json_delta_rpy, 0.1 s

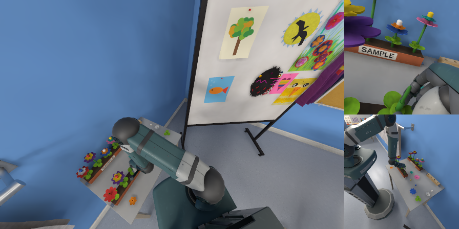R 352 336 76, -11 35 -93, 94 33 1, 6, tips 18 31 107, 18 61 108, 6 44 67. Base. Camera 15 148 961, 64 -21 -74, -32 -95 0

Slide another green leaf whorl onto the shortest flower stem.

{"arm": {"position": {"x": -0.2, "y": -0.1, "z": -0.6}, "grip": 0.04}}
